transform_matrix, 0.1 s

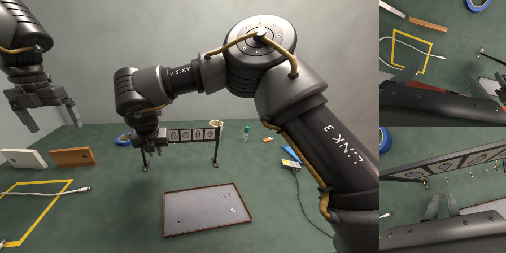R 545 30 130, 31 -4 -95, -12 -99 0, 21. L 578 318 261, 0 0 -100, 0 -100 0, 110. Base. Camera 139 -17 467, 85 -18 -50, -20 -98 0
right matrix: 0.943 -0.123 0.310 0.545 -0.116 -0.992 -0.042 0.030 0.313 0.004 -0.950 0.130; gripper: 0.021
left matrix: 1.000 0.000 0.000 0.578 0.000 -1.000 -0.001 0.318 0.000 0.001 -1.000 0.261; gripper: 0.110
base: 0.000 0.000 0.000

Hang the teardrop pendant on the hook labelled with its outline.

right matrix: 0.944 -0.125 0.305 0.540 -0.117 -0.992 -0.043 -0.012 0.308 0.005 -0.951 0.130; gripper: 0.015
left matrix: 1.000 0.000 0.000 0.579 0.000 -1.000 0.000 0.317 0.000 0.000 -1.000 0.261
